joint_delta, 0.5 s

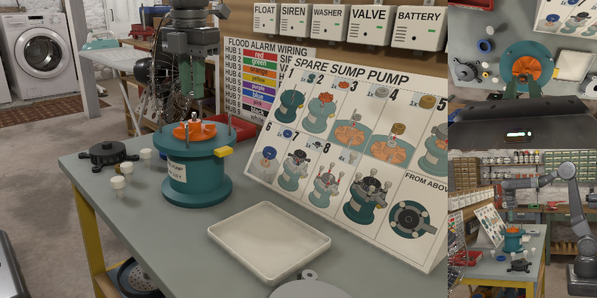R joints 6 23 70 0 86 -18, 533 -116 219, 0 1 -100, 20 -98 -1, 22. Torso joints 382. Base. Camera 156 -691 396, 57 72 -41, 78 -62 -1

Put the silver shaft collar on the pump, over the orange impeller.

R516498525497478484478 B500500500
